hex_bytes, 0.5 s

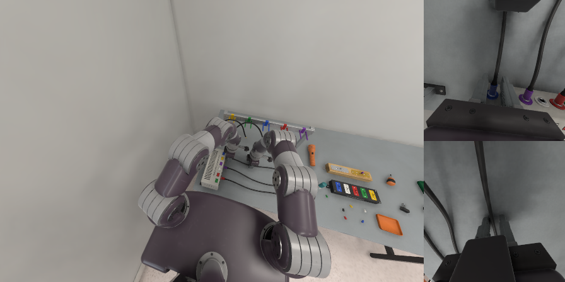R 268 894 425, 0 100 0, 14 0 99, 24. L 122 854 456, 0 100 0, -27 0 -96, 28. Base. Camera 1686, 0 82 57, 100 0 0

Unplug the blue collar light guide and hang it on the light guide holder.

7F58027FF800800800FFC805806802800800800FEB800800800
